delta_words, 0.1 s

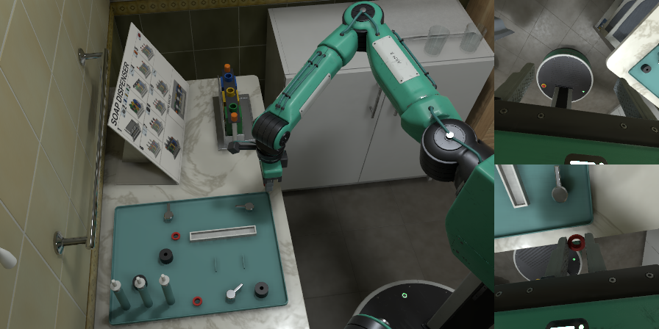R 56 1073 760, 0 100 -1, -13 1 99, 23. L 142 814 174, 0 100 0, -57 0 83, 110. Base. Camera 1175, 0 79 61, 100 0 0

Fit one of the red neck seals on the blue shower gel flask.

R left 5 up 18 away 53 tipaway 0 close 11 L right 0 tipaway 0 B500500500
